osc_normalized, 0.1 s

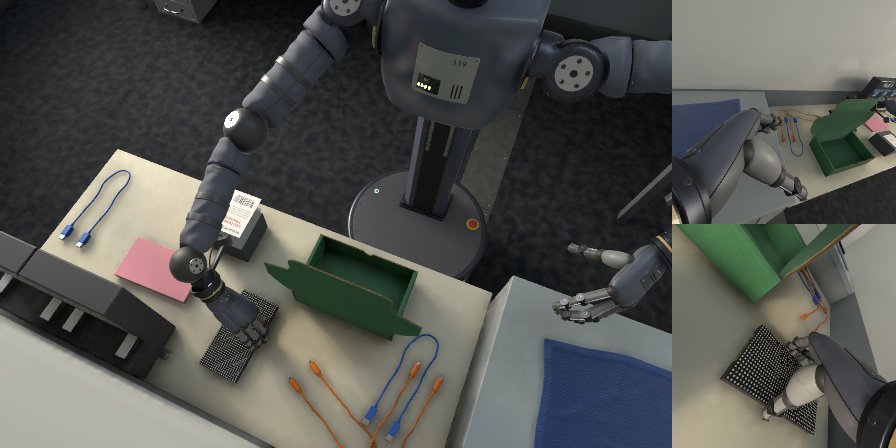R 683 -245 15, 24 -1 -97, 3 100 0, 92, tips 15 -8 124, 21 99 125, 4 99 126, -13 98 122, -28 95 106. L 430 322 301, 0 -74 -67, -100 0 0, 96, tips 15 12 123, 21 -106 124, 4 -106 125, -12 -107 122, -28 -104 102. Base. Camera 837 98 1082, -40 -21 -89, -40 91 -4

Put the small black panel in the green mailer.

[0.000, -0.001, 0.032, -0.004, -0.001, -0.013, -0.62, 0.000, 0.000, 0.000, 0.000, 0.000, 0.000, 0.000, 0.000, 0.000, 0.000, 0.000, 0.000, 0.000, 0.000, 0.000, 0.000, 0.000, 0.000, 0.000, 0.000, 0.000, -1.00, 0.000, 0.000, 0.000, 0.000, 0.000, 0.000, 0.000, 0.000, 0.000, 0.000, 0.000, 0.000, 0.000, 0.000, 0.000, 0.000, 0.000, 0.000]
